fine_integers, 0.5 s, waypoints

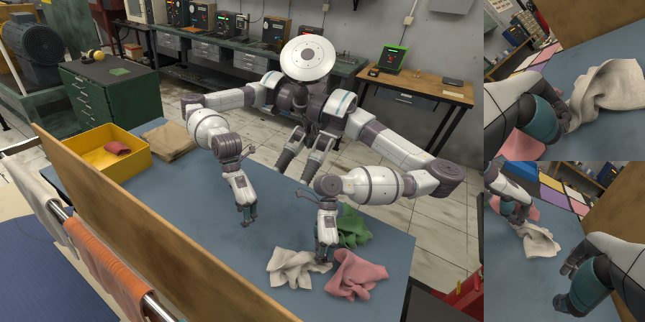R 815 141 136, 1 1 -100, 48 88 1, 40, tips 22 28 153, 30 88 155, 6 88 154. L 712 411 23, 11 9 -99, -78 -61 -14, 0, tips 22 -57 149, 30 -68 153, 6 -67 151. Base. Camera 1312 461 825, -65 -45 -61, -60 80 5
81479,14126,13585,7706,30415,216,3995,2155,2795,15344,2967,8811,15489,607,8850,15416,71182,41071,2334,-27090,13105,-919,0,2170,-5704,14887,3038,-6832,15312,635,-6655,15135,0,0,0

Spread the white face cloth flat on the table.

81537,14150,13527,7872,30405,94,4007,2172,2794,15350,2966,8875,15439,605,8763,15321,71202,41105,2585,-27305,13370,-664,0,2399,-7021,14380,2911,-5354,14768,647,-6313,15061,15,30,0
